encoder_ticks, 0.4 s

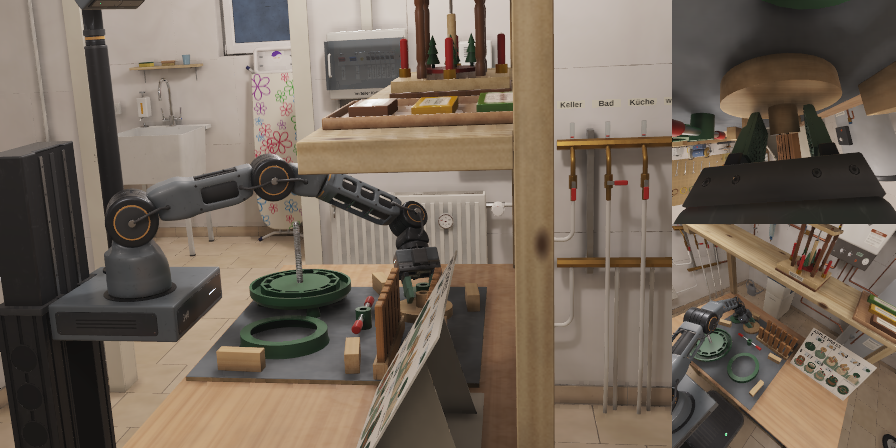R joints -24 72 46 -42 71 -68, 669 137 54, 21 -60 -77, 94 34 -1, 46. Torso joints 585. Base. Camera 875 -1728 657, -20 95 -22, 98 19 -6
1778,2872,2576,1566,2852,1271,46,585,0,0,2048

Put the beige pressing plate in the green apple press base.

1778,2872,2576,1566,2851,1271,23,585,0,0,2048
